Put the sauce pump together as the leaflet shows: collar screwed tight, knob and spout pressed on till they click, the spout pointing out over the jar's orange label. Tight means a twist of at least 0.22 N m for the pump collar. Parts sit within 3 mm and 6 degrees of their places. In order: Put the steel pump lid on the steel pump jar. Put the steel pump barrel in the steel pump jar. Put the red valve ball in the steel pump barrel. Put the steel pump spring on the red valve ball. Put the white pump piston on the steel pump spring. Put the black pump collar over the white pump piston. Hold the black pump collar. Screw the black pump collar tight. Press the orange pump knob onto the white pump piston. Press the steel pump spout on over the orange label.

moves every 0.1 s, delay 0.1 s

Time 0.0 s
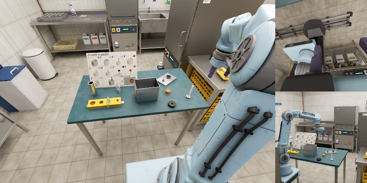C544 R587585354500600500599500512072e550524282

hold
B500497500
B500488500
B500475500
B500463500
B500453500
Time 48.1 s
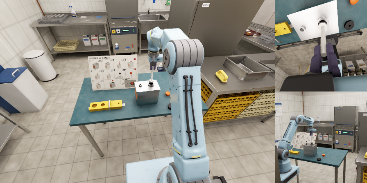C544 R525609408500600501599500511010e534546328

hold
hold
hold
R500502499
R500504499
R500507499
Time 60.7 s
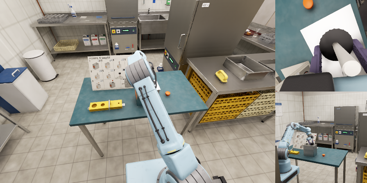C544 R528640415544589487472500404056e503574343

R514504494501555500500
R512505491502556500500
R511504489502554499500
R508505490501546499500
R505505492501536499500
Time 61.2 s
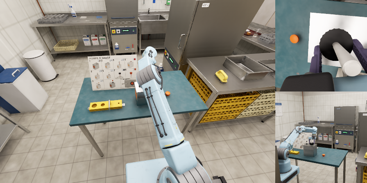C544 R533640411512589456404499472056e515585353

R503504494501521499500
hold
R502504499
hold
R502504499500500498510
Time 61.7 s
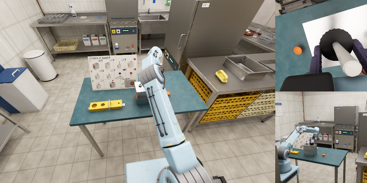C544 R533640410504589455400499491056e516584353

R501503500500500498507
R499499501500499499513
R500496502501497500500
R504498503501494500500
R503500505500484500500
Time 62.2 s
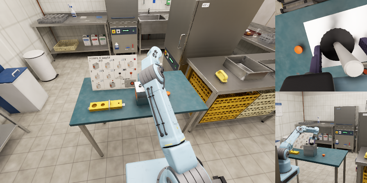C544 R534640410506589456401501488071e516584353

R500500508499473500500
R495500510500460500500
R492500512500450500500
R488500511500445499500
R486500509500444499500
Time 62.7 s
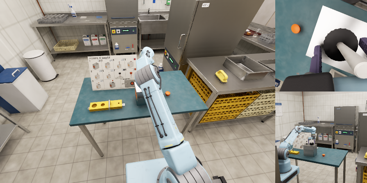C544 R532640416537589473441501420071e508581349

R484499505500446500500
R484499502500448500500
R485500499500448500500
R485500496499449500500
R486500493500449500500e515461474
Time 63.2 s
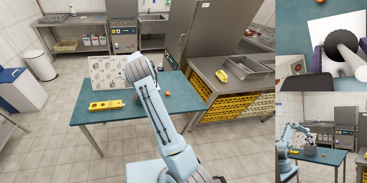C544 R523640417543589517537500407071e503562334

R487500490500448500500e525462476
R490499487500449500500
R493500487500453500500
R495500487500457500500
R497500489500461500500
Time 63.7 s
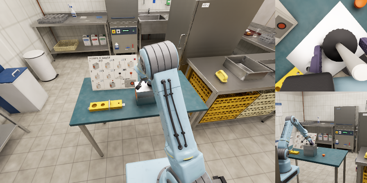C544 R518641411516589543594499467071e516547325

R500499490499467501500
R502500491499470501500
R503500492500471501500e541497501
R503500492500472500500e537500502
R503500492499472500500e540504503
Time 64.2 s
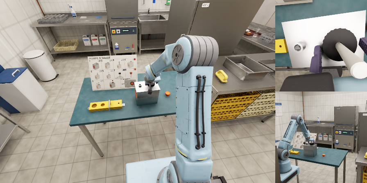C544 R518640405486589544594498533071e543542324

R506501493499472500500e545508504
R506500493499470501500e548512505
R508500493499466501500e553518507
R510500494500462501500e555524509
R512500495500461501500e550528511
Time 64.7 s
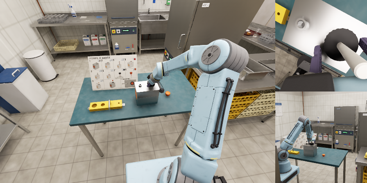C544 R521640401466589529563499578071e564547325

R512500496499459500500
R514501497499457500500
R513501500499460500500
R511501503499466500492
R505501504500476500500
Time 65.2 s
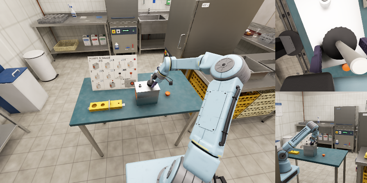C544 R528640400456590494486500599069e583566335

R502501504500490500460
R500500503500498500460
R499500501500500500460
R499500500500500500490
R499500500500501500490
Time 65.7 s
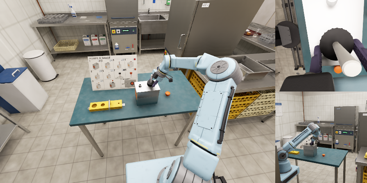C544 R529641402457590490477500597057e583568337

R497500500500510501490
R494501499500523501500
R490502499500534500500e488473484
R489503500500541500500e469461481
R489503502500544500500
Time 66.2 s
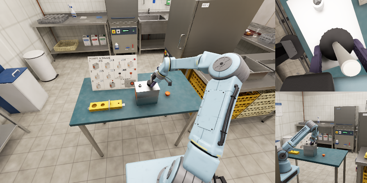C544 R526641402455589508516500599057e581562333

R490503504500543499500
R491503505500540499500
R492503506500538499500
R494504507500534500500
R496504507500531500500
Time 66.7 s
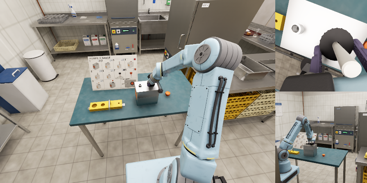C544 R521641404476589539584499554057e552544325

R497504507499529500500
R497504507499529500500e457499498
R498504508499530500500e459502500
R499504508499530500500e460505501
R500504508500530500500e459508502
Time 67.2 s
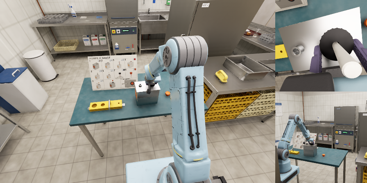C544 R520641408500589546600499501057e528543323

R501504509500533500500e456513502
R503503509500537500500
R504503510500539500500
R506503510500544500500
R509503510500550501500
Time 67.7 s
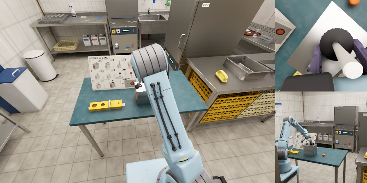C544 R521640413531589535576500435057e504553326

R511503509501552500500
R512503507501550500500
R513503504501550500500
R513503502501550500500e508534530
R513503499501550500500e523528532
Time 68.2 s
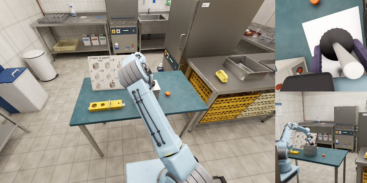C544 R526640415546589499499500400057e496570336

R514503496501553500500e530525530
R514502494502556500500
R512503491501557500500
R509503489501555499500
R506502490501546499500
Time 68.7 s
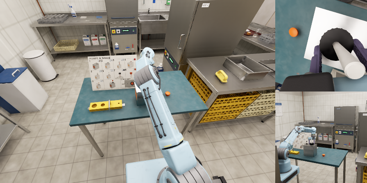C544 R532641412518589458409500459057e513585353

R503502492501534499500
R501502495500519499500
hold
hold
R500501500500500499510
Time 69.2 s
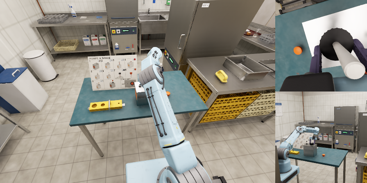C544 R533641410504589455400500491057e516585353

R500500500500499499514
R502500501500497499500
R504499502500493499500
R503500505500482499500
R499500509500470500500
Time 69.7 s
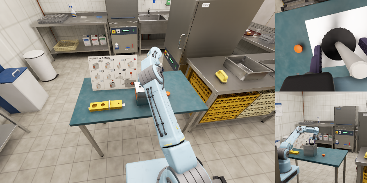C544 R535641410509589456402501482071e516585353

R494500511500458500500
R491500512500448500500
R488500510500445500500
R486499509500445499500
R485499505500448499500
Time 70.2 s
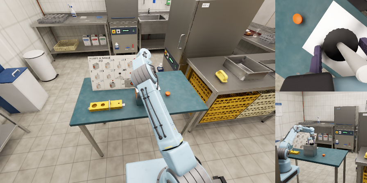C544 R530641417542589483461501408071e504578346

R484500502500448500500
R485500498500450500500
R485499495500450500500
R486499493500450500500
R488500490499448500500
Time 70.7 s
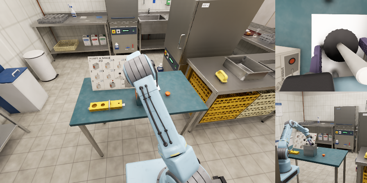C544 R522641416539589525554500416071e503558331

R490500488499449500500
R493499487500453500500
R495499487500456500500
R498500489500461500500
R500500491500466501500
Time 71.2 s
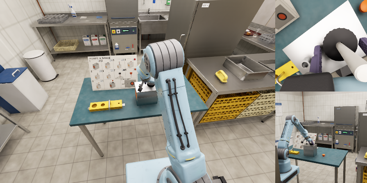C544 R518641410510589545598499481071e519546324

R501500491500469501500
R502500491500470500500e545498501
R504500492499471500500e542501502
R505500493499472501500e542504503
R505500493499471501500
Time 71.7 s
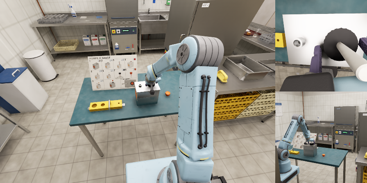C544 R519641404481589541590499544071e548543324

R506500493499470501500
R508500494500467501500
R510501494500464501500
R511501494499462500500
R513501496499459500500
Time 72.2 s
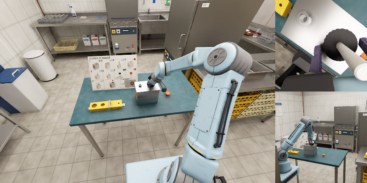C544 R522641401462589524551499586071e569550327

R514500498499457500500
R513501500499460501500
R510501503499466501492
R506501504500476500500
R502500504500490500460
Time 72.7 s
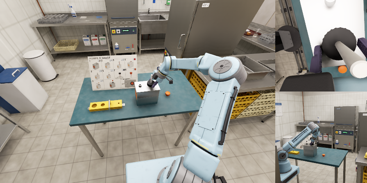C544 R529641401456589491479500598063e583568336

R500500503500498500460
R499500501500500500460
R499500500500500500490
R500500500500500500490
R497501500500509500490
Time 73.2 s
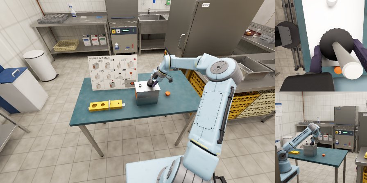C544 R529641402456589490477500597057e583569337

R494502499500523500500
R491502499500534500500e490474484
R490503501500541500500e480468483
R489503502500543500500
R490503504500541499500
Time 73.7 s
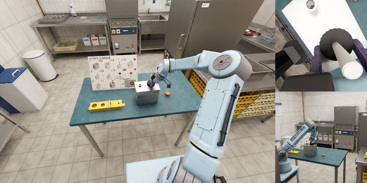C544 R524641402458589519539499592057e576555330

R491503505500539499500
R492504506500537499500
R494504506499534500500
R495504507499531500500
R496504507499530500500
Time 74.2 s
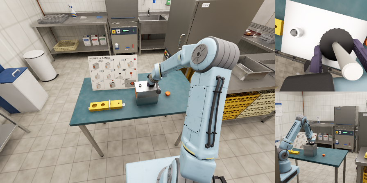C544 R521641405479589541588499547057e550544325

R497504507499529500500e455497498
R498504507499529500500e459501500
R499504508500531500500e460504501
R499504508500531500500e462507502
R500504509500533500500e459511503
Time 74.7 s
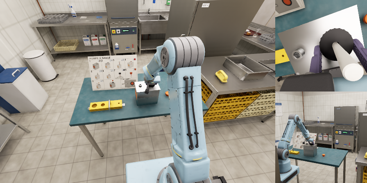C544 R520641409505589546600499491057e527543324

R502504510500538500500
R503504510500541500500
R506504510500545501500
R509504511500551501500
R511503509500553500500
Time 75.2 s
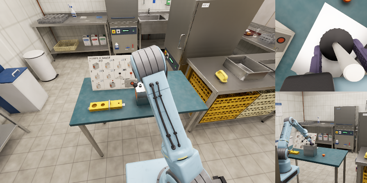C544 R522641414537589528561500421057e504555329

R512503507501551500500
R512503504501550500500
R513503502501551500500
R514503499501552500500
R514503496502553500500
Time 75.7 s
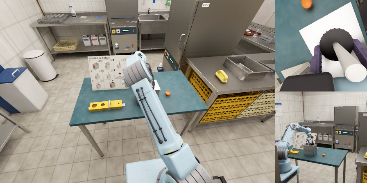C544 R528641415544589485468500405057e502576343

R513503494502554500500
R511503492501555499500
R509503490501554499500
R506503490501546499500
R503503492501534499500
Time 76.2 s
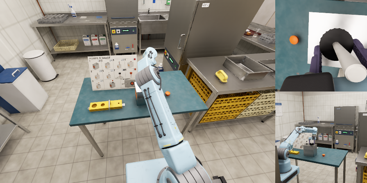C544 R533641411514589457405500467057e512586353

R501503496501519499500
hold
hold
R500502500500500499510
R500501500500499499514
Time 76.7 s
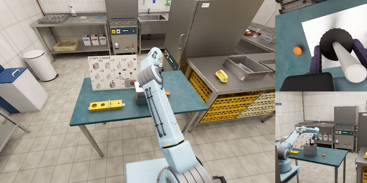C544 R533641410504589455400500491057e515586353

R502500501500497499500
R504499503500493499500
R503499506500482500500
R500500509500470500500
R494500511500458500500
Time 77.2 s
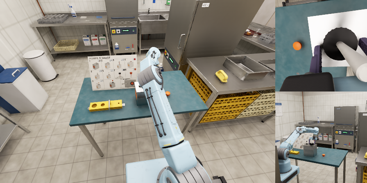C544 R534641411514589457405500470071e515586353

R490500512500449500500
R487500510500445499500
R486500507500446499500
R485499505500447500500
R485499502500449500500
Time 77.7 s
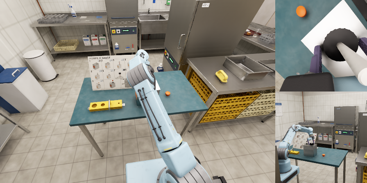C544 R529641417544589487471501404071e503579346

R485500498500450500500
R485500495500451500500e506461473
R486500493500450500500
R488500490500449500500
R490500488500450500500
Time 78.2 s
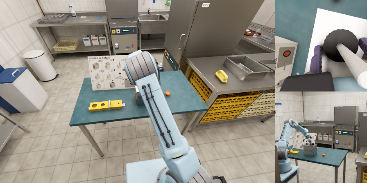C544 R521642414533589532570500429071e506554328

R493499488500454500500
R495500488500457500500
R497500489500462500500
R500499490499466500500
R502500491499469500500e545493501
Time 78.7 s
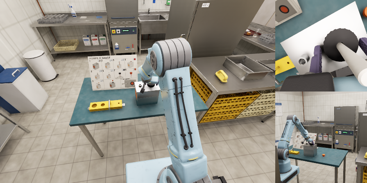C544 R518642408502589546600499499071e528543324

R502500491500470501500e543497501
R502500492500471501500e543500502
R505500492499471500500e544503504
R506501493499471500500e547507505
R506501493499471501500
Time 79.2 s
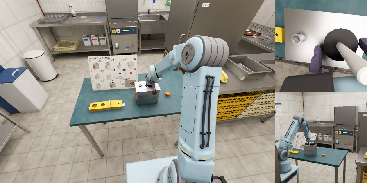C544 R519642404479589540587498548071e547543324

R507500493499468501500
R510499494499464501500
R511500495499461501500
R513501496499459501500
R513501498499458500500
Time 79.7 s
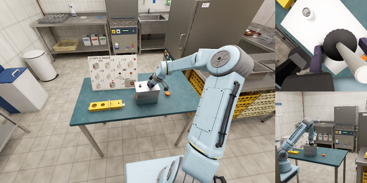C544 R524641400458589514530499595071e578556329

R513501500499460500500
R511501503499465500500
R507501504500475501492
R502501504500489501500
R500501502500498500460
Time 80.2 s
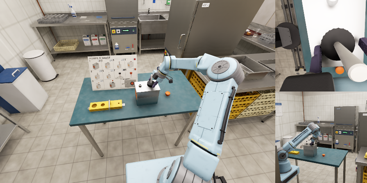C544 R529642401456589490477499597064e583568337

R499500501500500499460
R499500501500500500460
R500500500500500500490
R498501500500508500490
R495501499500521500490
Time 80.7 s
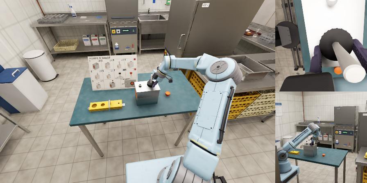C544 R529642401456589491478499598056e583569337

R491502499500531500500e489475486
R489503500500539500500e471463483
R488504502500543500500e455460483
R489504504500545499500e450465485
R490504505499544499500e449473488
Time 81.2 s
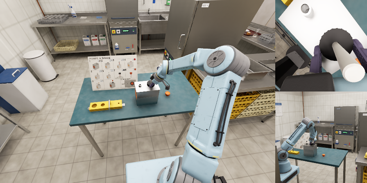C544 R523642403461589525552499585056e567550328

R492504506499540499500
R494504506499534499500
R495504506499531500500
R496504507499531500500e453496497
R497504507499531500500e454500498
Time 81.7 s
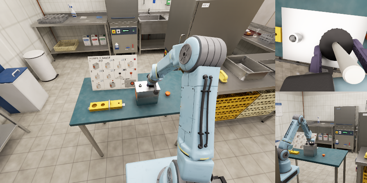C544 R521641406485589543594499534056e540542324

R497504508500530500500e454503499
R498504508500531500500e456507501
R499504509500533500500e457510502
R501504509500534500500e456515503
R502504509500535500500e455519504
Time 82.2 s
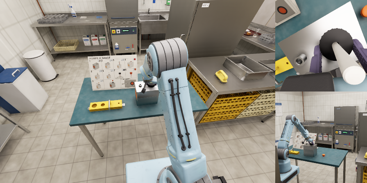C544 R520642410513589544596500473056e516546323

R504504510500542500500
R506504511500549500500
R509504511500552500500
R510503509501551500500
R512503506501550500500
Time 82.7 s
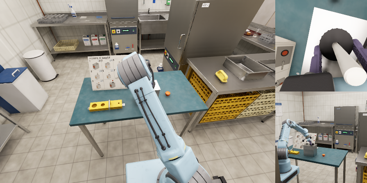C544 R523642414542589518539500408056e495564331

R512503504501549500500e502536529
R513503502501549500500e515531531
R513503499501550500500e519531530
R513503497501551500500
R512503494501552500500
